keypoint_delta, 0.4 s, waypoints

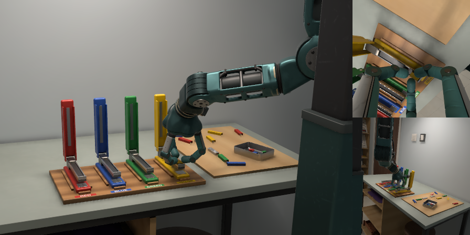R 16 426 1187, -8 98 19, 39 21 -90, 15, tips 0 -15 136, 14 8 137, -14 8 137. Base. Camera 473, 1 25 97, 100 -3 0

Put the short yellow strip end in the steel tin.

R500485501501500496498498504t500499500i499499499m502499500 B500500500
